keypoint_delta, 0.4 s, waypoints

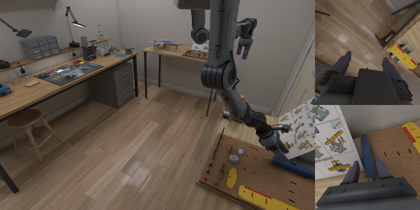R 577 615 543, 66 64 -38, -52 3 -85, 49. L 612 390 1269, 0 100 0, 0 0 -100, 94. Base. Camera 1534, 1 55 84, 100 -1 0

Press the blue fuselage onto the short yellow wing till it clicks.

R500521501501500500501500500 L500500500 B500500500
